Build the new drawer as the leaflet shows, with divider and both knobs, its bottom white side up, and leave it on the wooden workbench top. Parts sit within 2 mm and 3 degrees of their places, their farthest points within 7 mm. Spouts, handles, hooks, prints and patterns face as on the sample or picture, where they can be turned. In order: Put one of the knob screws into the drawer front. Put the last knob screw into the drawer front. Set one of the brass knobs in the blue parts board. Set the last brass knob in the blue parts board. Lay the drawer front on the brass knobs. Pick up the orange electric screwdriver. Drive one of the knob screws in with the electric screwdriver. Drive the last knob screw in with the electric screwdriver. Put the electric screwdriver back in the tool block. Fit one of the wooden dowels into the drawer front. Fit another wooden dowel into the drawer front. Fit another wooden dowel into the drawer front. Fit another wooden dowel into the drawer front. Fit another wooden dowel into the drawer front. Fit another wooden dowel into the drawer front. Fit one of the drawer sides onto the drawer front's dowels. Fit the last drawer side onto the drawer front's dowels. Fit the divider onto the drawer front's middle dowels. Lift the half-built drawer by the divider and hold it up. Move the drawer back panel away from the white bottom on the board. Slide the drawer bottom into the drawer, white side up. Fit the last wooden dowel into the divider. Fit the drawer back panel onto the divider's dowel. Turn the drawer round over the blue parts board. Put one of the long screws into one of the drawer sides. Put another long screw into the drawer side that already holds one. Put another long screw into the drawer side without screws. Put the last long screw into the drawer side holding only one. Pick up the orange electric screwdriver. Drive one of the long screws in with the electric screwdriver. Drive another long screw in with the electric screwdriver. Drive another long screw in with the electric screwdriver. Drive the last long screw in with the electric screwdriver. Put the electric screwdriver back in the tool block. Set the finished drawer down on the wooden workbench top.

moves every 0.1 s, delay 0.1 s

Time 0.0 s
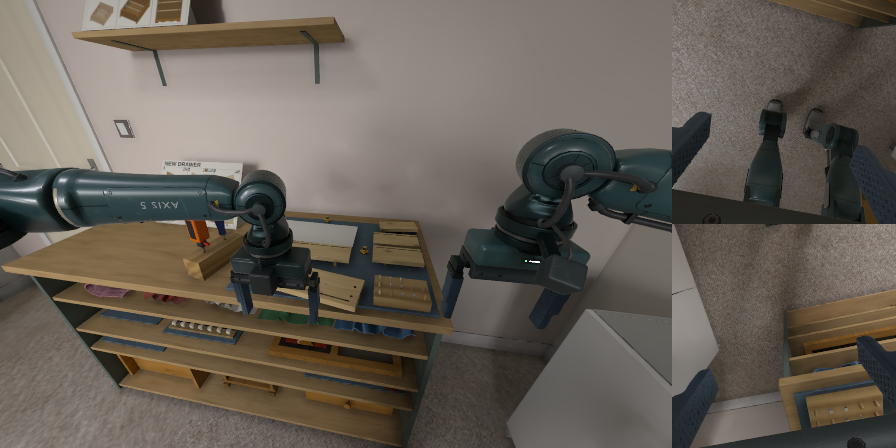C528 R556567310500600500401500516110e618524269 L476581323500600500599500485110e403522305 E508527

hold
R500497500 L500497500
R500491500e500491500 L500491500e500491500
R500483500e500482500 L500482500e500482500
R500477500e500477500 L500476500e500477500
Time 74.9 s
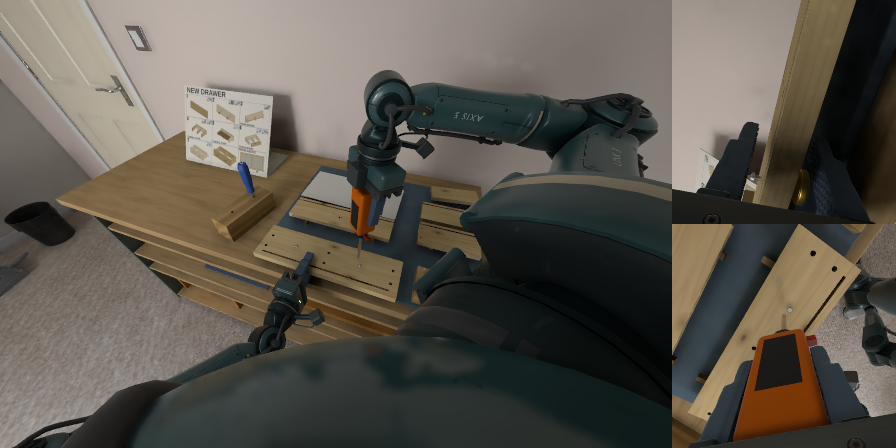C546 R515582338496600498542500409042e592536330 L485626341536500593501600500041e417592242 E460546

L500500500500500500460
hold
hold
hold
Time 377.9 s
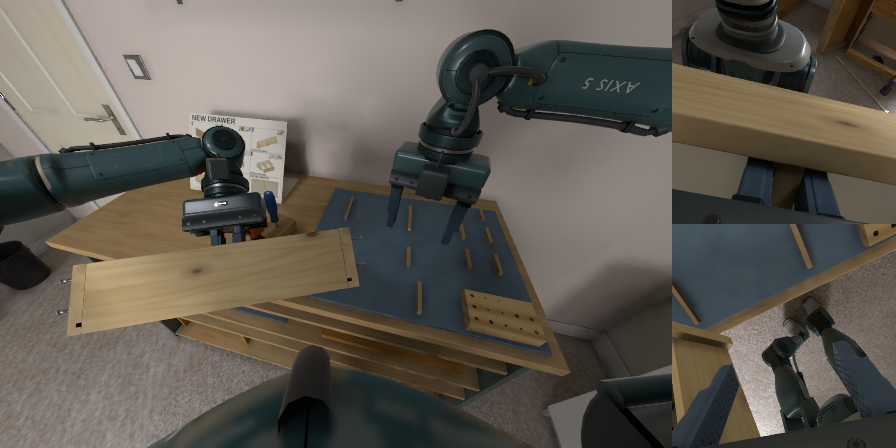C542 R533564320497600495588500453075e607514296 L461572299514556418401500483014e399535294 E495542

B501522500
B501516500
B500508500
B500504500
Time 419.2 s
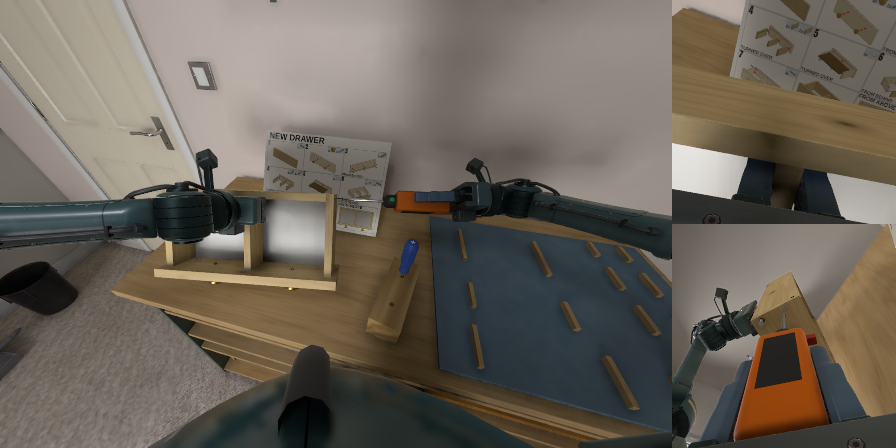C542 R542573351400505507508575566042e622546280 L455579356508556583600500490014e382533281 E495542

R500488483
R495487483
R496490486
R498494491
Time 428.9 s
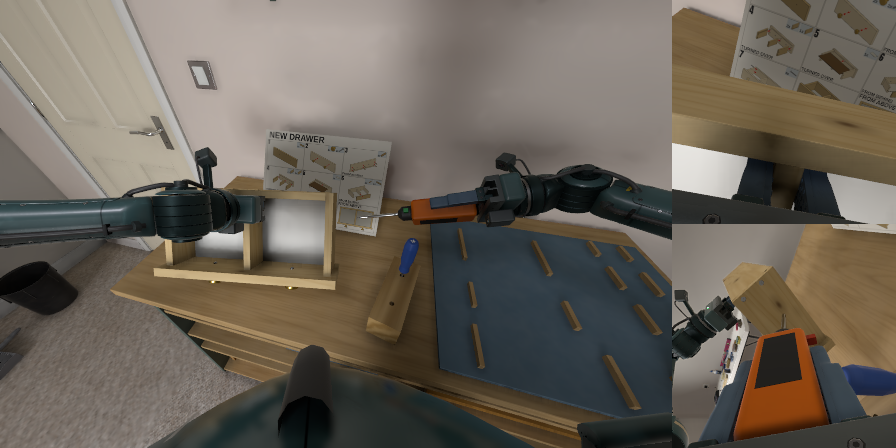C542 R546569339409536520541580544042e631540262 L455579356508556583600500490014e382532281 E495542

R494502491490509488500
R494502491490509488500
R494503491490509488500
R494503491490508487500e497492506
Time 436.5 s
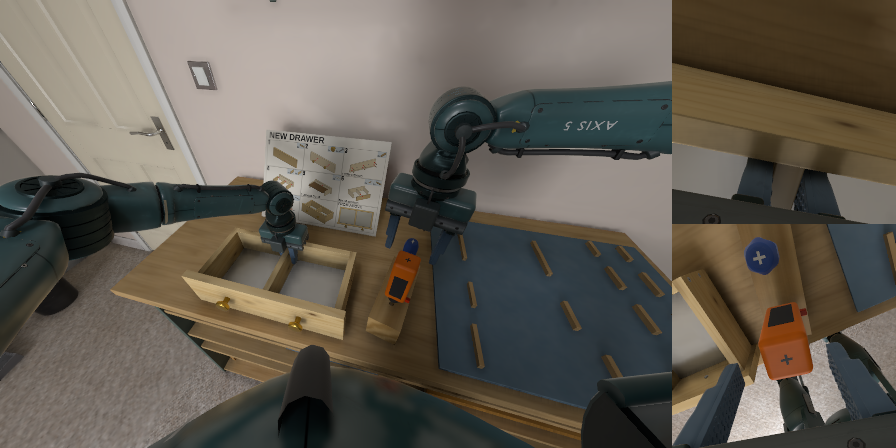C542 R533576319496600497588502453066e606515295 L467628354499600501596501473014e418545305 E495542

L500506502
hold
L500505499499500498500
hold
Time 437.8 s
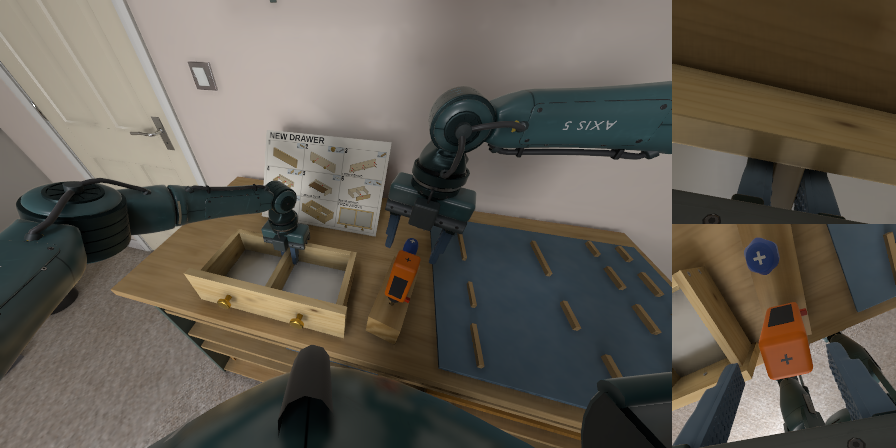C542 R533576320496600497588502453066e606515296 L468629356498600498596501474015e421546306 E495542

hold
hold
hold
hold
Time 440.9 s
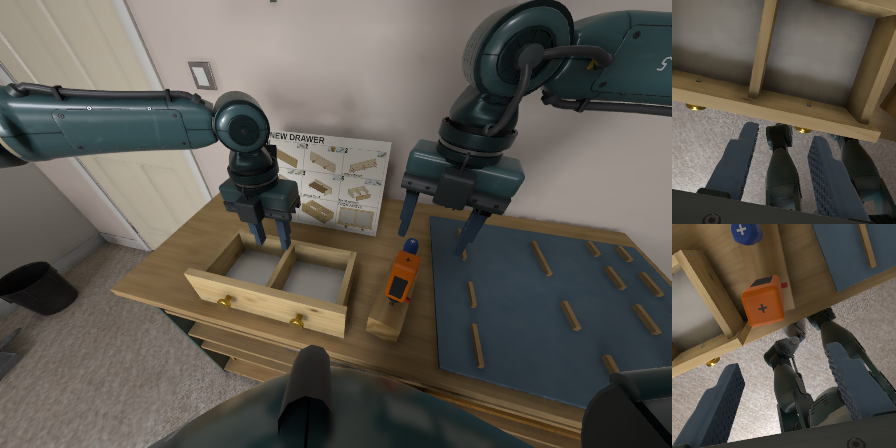C542 R534559310495600497588503453066e608509290 L470579326499600498597500474041e403517295 E495542

R500500500 L500500500
L500500500
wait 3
R500500499
hold
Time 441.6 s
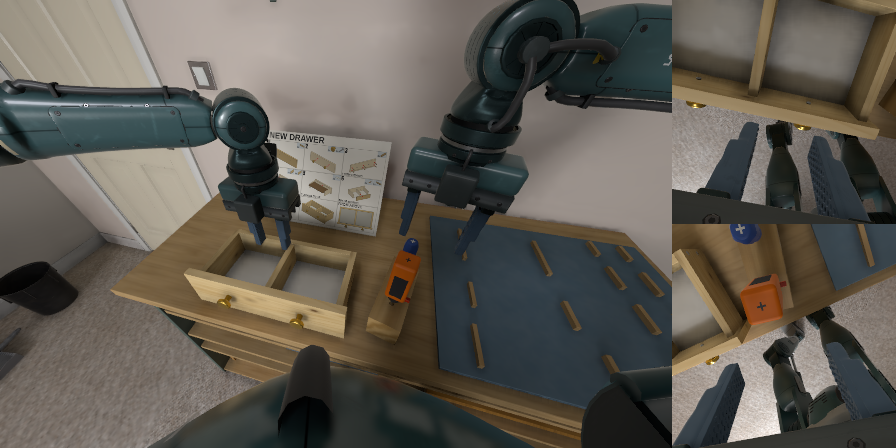C542 R534559310495600497588503453066e608509290 L470579325499600498597500474041e403516294 E495542

R500500500
hold
hold
hold
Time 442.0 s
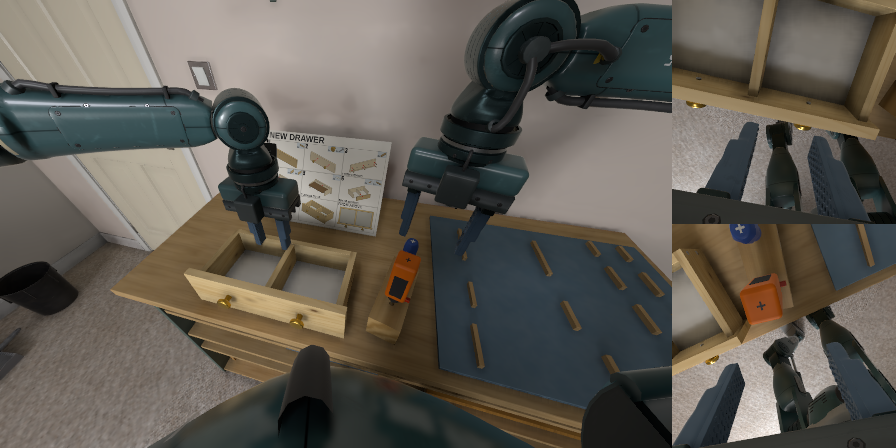C542 R534559310495600497588503453066e608509290 L470579325499600498597500474041e403516295 E495542

hold
hold
hold
hold
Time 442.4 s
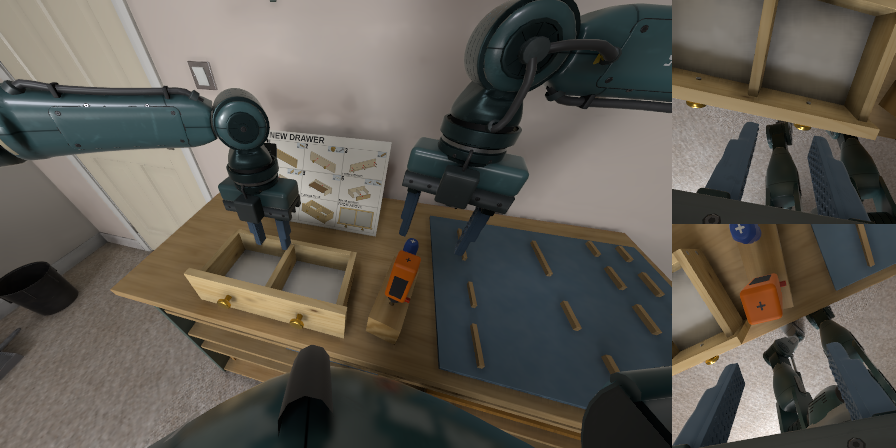C542 R534559310495600497588503453066e608509290 L470579325499600498597500474041e403516295 E495542

done
